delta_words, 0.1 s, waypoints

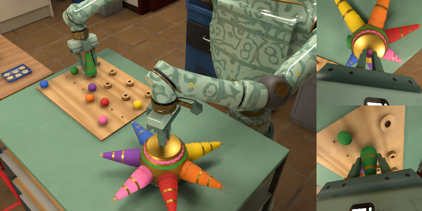R -297 779 1158, 15 97 -20, 82 -1 58, 46. L 6 687 650, -1 100 1, -46 0 -89, 16. Base. Camera 1700, -1 65 76, 100 2 0

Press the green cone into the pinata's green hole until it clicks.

R up 20 near 1 tipaway 0 close 2 L down 3 away 1 ccw 1 close 16 B500500500
